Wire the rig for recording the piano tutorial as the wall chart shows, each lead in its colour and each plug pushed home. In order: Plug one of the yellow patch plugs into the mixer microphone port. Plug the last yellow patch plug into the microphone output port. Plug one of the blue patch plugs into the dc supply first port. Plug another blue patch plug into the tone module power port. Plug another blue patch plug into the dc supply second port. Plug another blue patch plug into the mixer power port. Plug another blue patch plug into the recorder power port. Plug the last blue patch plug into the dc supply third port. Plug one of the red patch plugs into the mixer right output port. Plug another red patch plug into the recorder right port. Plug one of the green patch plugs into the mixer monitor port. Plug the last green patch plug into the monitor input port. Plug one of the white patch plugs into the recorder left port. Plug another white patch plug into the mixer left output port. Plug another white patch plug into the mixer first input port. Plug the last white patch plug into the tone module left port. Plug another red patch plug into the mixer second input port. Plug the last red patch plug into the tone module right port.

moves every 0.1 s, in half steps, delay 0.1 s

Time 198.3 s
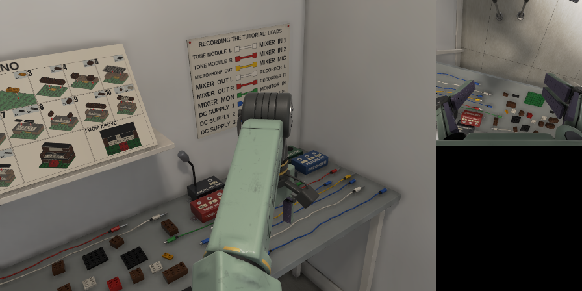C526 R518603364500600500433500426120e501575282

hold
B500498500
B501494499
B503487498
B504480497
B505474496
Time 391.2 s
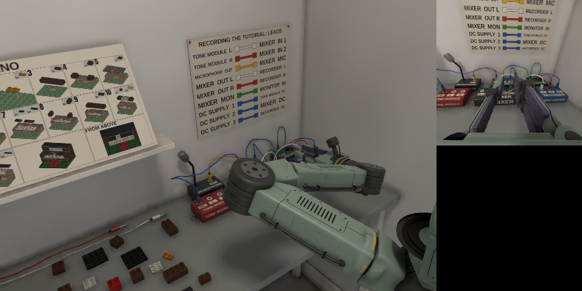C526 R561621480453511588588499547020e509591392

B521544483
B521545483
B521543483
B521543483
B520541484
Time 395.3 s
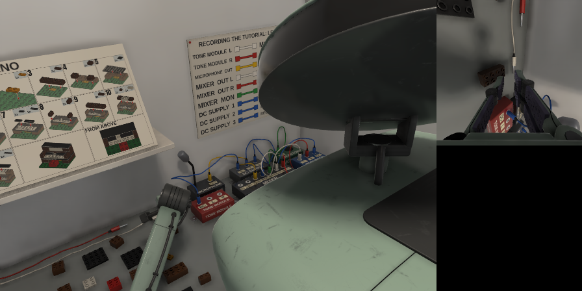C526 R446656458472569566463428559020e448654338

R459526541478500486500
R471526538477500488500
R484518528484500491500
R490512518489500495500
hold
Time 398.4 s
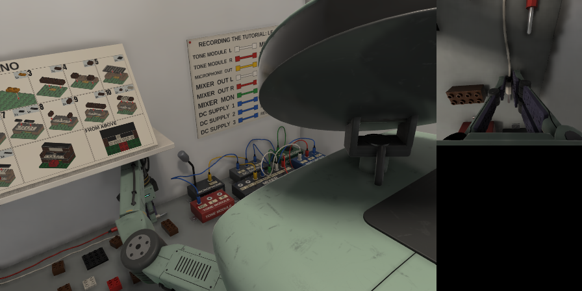C526 R431670474507599509447496584013e453628384

hold
hold
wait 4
R500500500507500503500
R499496502516500509500
R497490503529500519500
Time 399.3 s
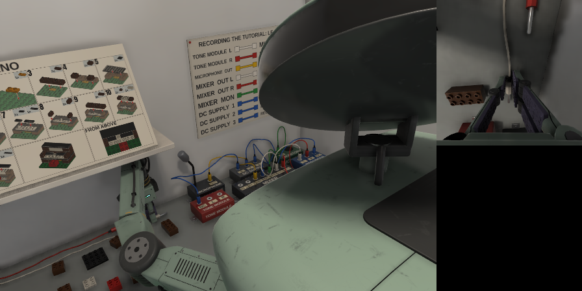C526 R431670474505599512447492584013e452629383

R497482503539500525500
R497472503548500531500e475546400
R498464504553502533500e481546401
R502454505552502531500
R508446506547500528500
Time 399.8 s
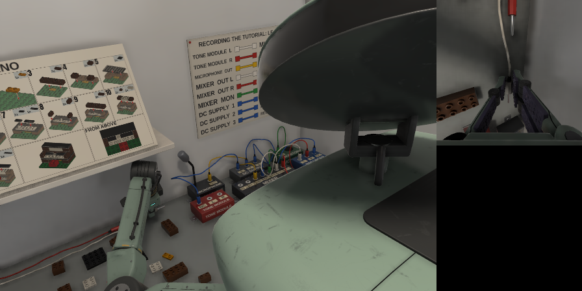C526 R430663475481585550455448572013e446639361

R519436506543500527500
R533426510541500526500
R550412515540502528500
R565408521538502529500
R579408529532504531500
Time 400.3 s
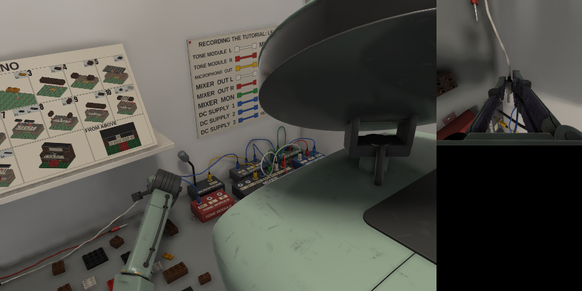C526 R439643477464553577472415546013e447649350

R588416537525504532500
R594426546516504533500e501468565
R596430551509504534500
R586428549503506540500
R572428541496508546500
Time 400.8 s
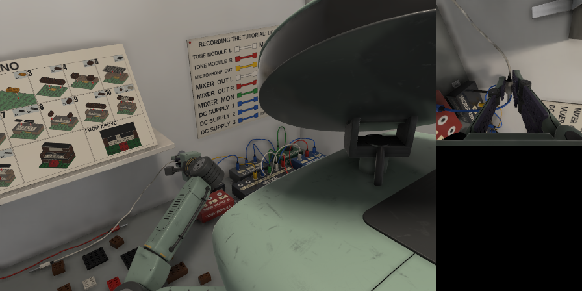C526 R462622488455527585501405531013e447644362

R545426528486508553500
R525422519480508559500
R510420513474508563500
R502420510473510565500e502380496
R496420505473508560500
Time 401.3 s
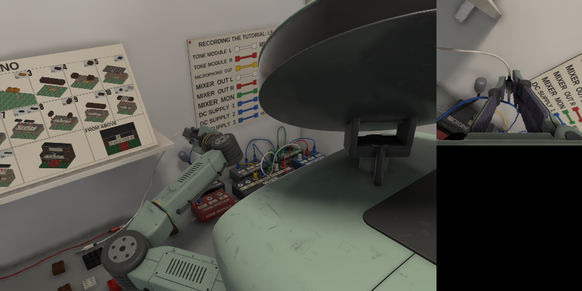C526 R471602494451516586550425543013e447620373

R489420495476506553500
R479422487479504545500
R474424480480504537500
R473428478483504530500
R473432476485502526500
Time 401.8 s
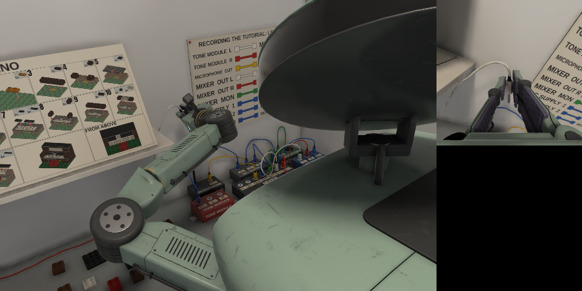C526 R467582492449512585577463552013e449595367

R477436473487502525500e502474470
R483438469488502523500e500486474
R491448464490500518500e499492478
R500450459492498514500e496500483
R506454459495500511500e498496484
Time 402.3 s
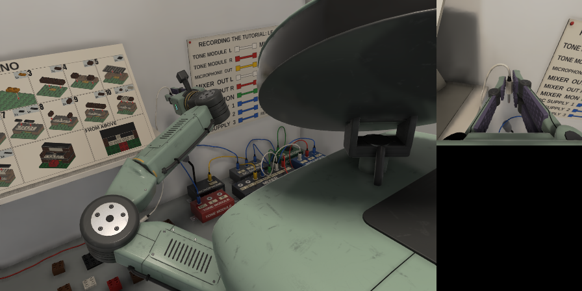C526 R462566483448511585583485553013e449587358

R506458459495500511500e501488477
R507456457493500510500e499498487
R510458456494500508500e499502493
R514460456494500508500e502490486
R519462454496500509500e507476477
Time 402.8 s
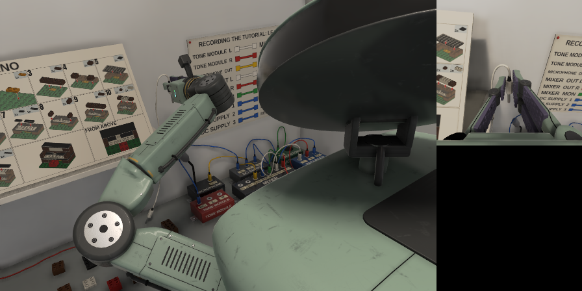C526 R464555472447511584584495553013e449586354

R532466450e505482483
R544472447497500503500e501498503
R556480445e502496510
R566484445
R574488458503498499500
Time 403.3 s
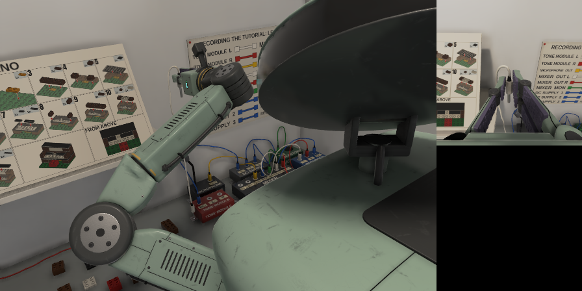C526 R475547458447511584585500553013e449584352

R581496471503498497500
R588508492503500493500
R593516507503500493500
R597520517504500491500
R604522520504500491500e547472589
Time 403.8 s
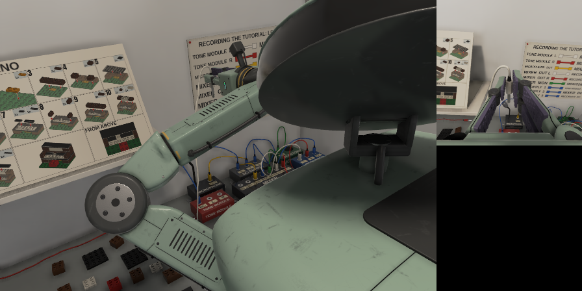C526 R498548454447510584584495554013e456574359

R605524523504500491500e555478597
R604528526507500490500
R585538529507500490500
R561550535507500488500e536508569
R527570544508500486500e511546572
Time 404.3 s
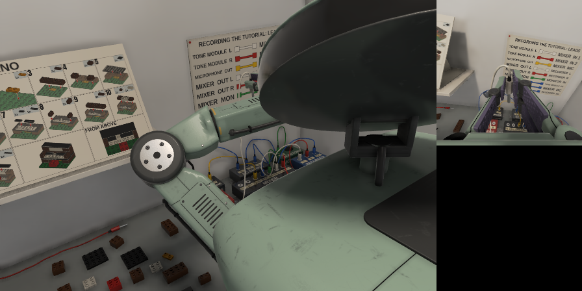C526 R523556461447511584583484554013e470566380

R504588552509500484500
R487598555510500482500
R481598555510500482500
R478602558509500484500
R480602559507500490500
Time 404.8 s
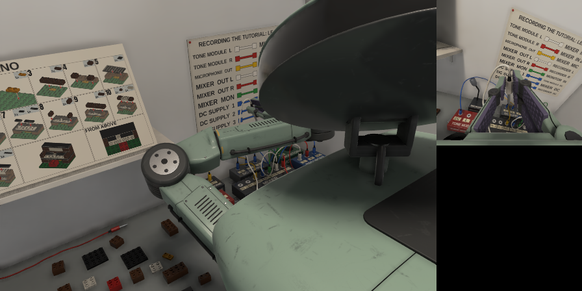C526 R522580475448511585579467552013e469580393

R479598554501500498500
R479598554495502507500
R479598556489502517500
R479598556485502524500
R479594554485502526500e510514517
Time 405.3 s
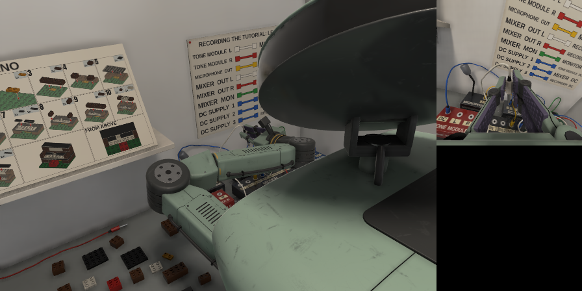C526 R517607490448511585580473553013e467592398

R479592550485502524500
R481592546484502522500
R486594539485502520500
R490590528489502515500
R494584515493500510500
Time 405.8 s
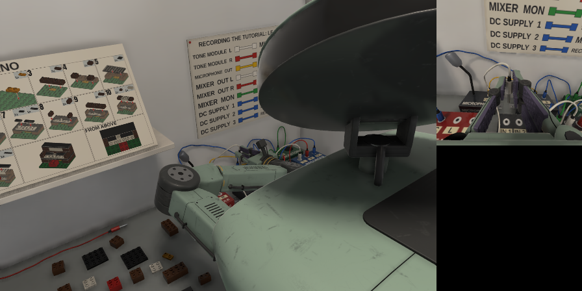C526 R513631502447511584584496554013e471599404

R498570506
R500552500e506522511
R500534500
R500516500
R498506499
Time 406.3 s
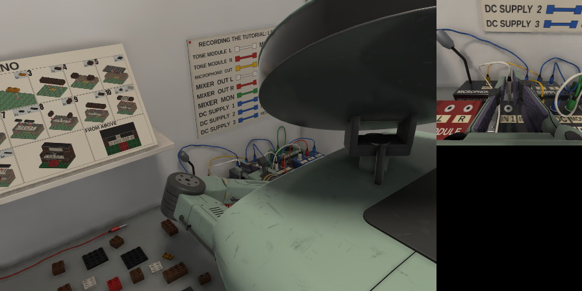C526 R512646503447510584584500554013e473606408

hold
R500500500
hold
hold
hold
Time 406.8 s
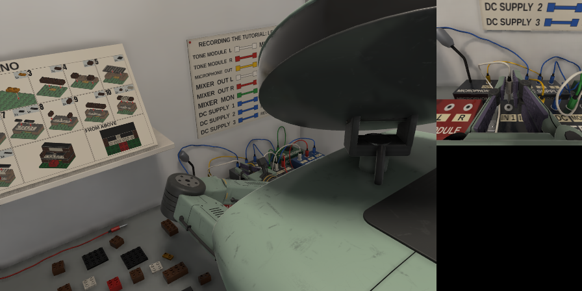C526 R512646503447511584584500554013e473607408

hold
hold
R501502498
R501506498503500499500
R499510497
R499512497503502499500
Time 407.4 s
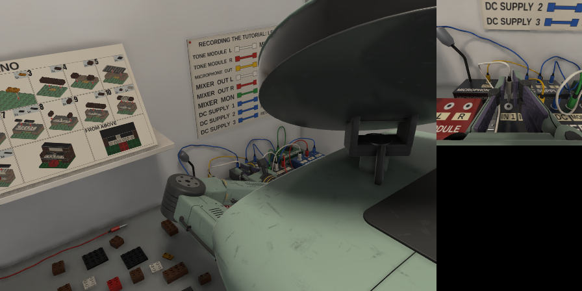C526 R512647503447510584584499554013e473607408

R501512498
R500512500502500501500
R500512500
R500512500
R500510500
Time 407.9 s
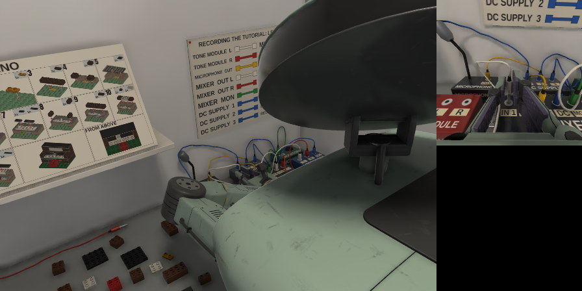C526 R512650502447509584585498553013e472610409

R500510500
R500510500
R500510500
R500510500
R500512500
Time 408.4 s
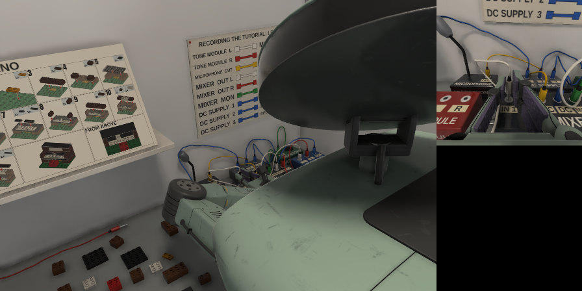C526 R512653502447509584585498553013e473611409

R500514500
R500516500
R500518500
R500516500
R500518500496500498500
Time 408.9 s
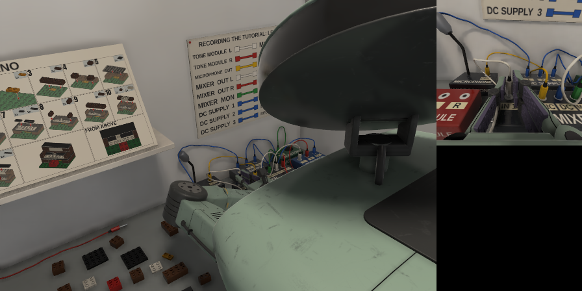C526 R512654502447508584585498553013e473613409

R500522500
R500524500494500498500
R500526500493500497500
R500526500
R500522500493500497500
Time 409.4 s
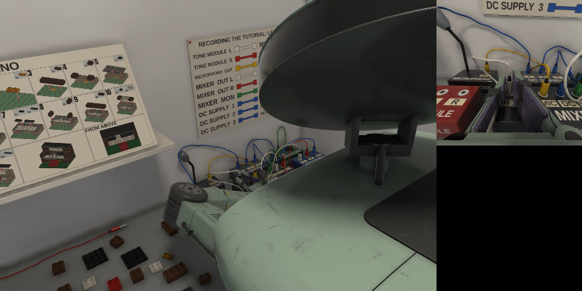C526 R512657503447509584584498553013e473614410

R500522500
R500524500493500495500
R498526499
R499504502498500499500
R500504500
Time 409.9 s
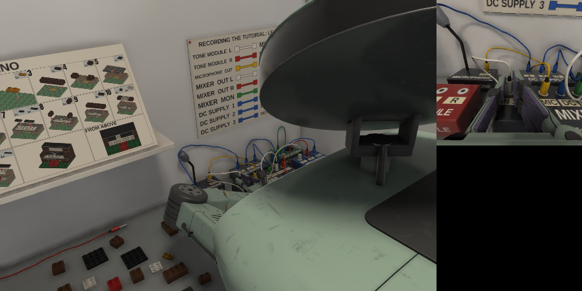C526 R512658503447510584584497553013e473615410

R500504500496500498500
hold
hold
hold
R501502498496500498500
R501500498496500498510
